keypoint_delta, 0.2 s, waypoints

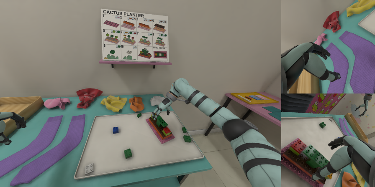R 148 392 410, 1 100 0, -91 1 -42, 81, tips 13 -10 103, 17 89 104, 3 88 105. L -425 315 213, 0 100 0, 33 0 -95, 53, tips 13 -6 104, 18 -72 106, 3 -72 105. Base. Head -15 18. Camera 501, 3 51 86, 100 -6 0

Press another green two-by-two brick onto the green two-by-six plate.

R494500496t500507501i500493501m500498500 L500500500498501504501501496t500499500i500499500m500500500 B500500500 E500500
